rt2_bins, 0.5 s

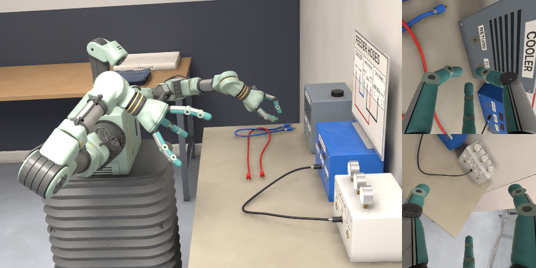R 324 -351 350, 78 7 -62, 27 -93 23, 142, tips 0 -82 147, 71 41 147, -71 41 147. L 606 418 127, 77 5 -64, 60 28 75, 28, tips 0 22 147, 19 -11 147, -19 -12 147. Base. Camera 461 -1690 880, -7 93 -36, 100 5 -6

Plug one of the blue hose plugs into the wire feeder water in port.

0 128 128 128 128 128 128 0 128 128 128 128 128 128 128 128 128 132 201 99 149 146 137 205 128 128 128 128 128 128 128 128 128 128 128 128
